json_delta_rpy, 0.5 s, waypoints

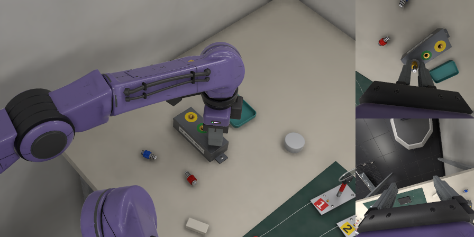R 357 -34 198, 0 0 -100, 0 100 0, 94. L 702 203 51, 5 -1 -100, 65 76 3, 22. Camera 220 -324 1021, 36 49 -79, 84 -55 4

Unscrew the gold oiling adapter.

{"right": {"position": {"x": 0.4, "y": 0.0, "z": -0.2}}, "left": {"position": {"x": -0.1, "y": -0.2, "z": -0.5}, "rotation": {"roll": 3.0, "pitch": 1.6, "yaw": -68.7}}}
